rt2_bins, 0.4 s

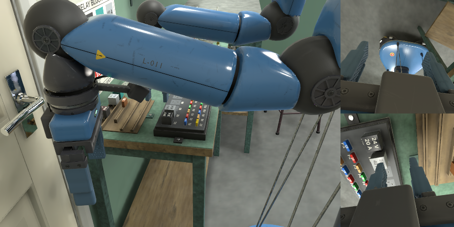R 452 -226 913, 1 0 -100, 97 -26 1, 41. L 557 172 988, 0 0 -100, 0 -100 0, 94. Base. Camera 438 538 1303, -2 -86 -51, -100 5 -4

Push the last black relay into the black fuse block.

0 203 110 130 128 128 128 144 128 128 128 128 128 128 0 128 128 128
